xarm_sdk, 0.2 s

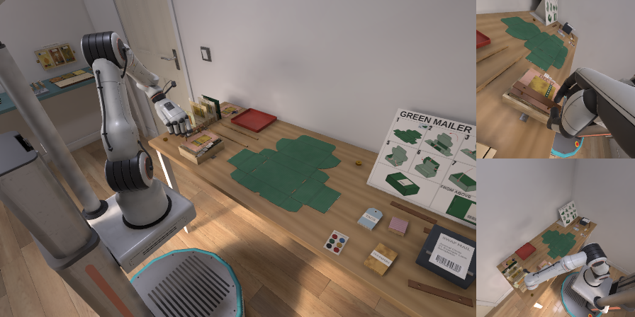R 434 255 101, 5 -1 -100, -5 -100 0, 4, tips 24 47 155, 26 82 157, 9 64 89, -15 61 79, -31 60 72. Base. Camera -144 -701 749, 55 58 -60, 66 -74 -10
arm.set_servo_cartesian([433.8, 254.9, 100.9, 179.8, -2.8, -3.1])
arm.set_gripper_position(28)
arm.move_thumb(24.2, 47.3, 154.7)
arm.move_index(25.8, 82.3, 156.9)
arm.move_middle(9.0, 63.8, 88.8)
arm.move_ring(-14.6, 61.2, 79.4)
arm.move_little(-31.3, 59.6, 72.1)
base.move(0.0, 0.0, 0.0)

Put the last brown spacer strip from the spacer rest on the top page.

arm.set_servo_cartesian([433.4, 252.7, 97.2, 179.8, -2.9, -3.1])
arm.set_gripper_position(0)
arm.move_thumb(25.7, 59.5, 149.0)
arm.move_index(27.8, 71.0, 150.5)
arm.move_middle(9.0, 63.8, 88.7)
arm.move_ring(-14.9, 61.7, 79.0)
arm.move_little(-30.6, 59.5, 72.2)
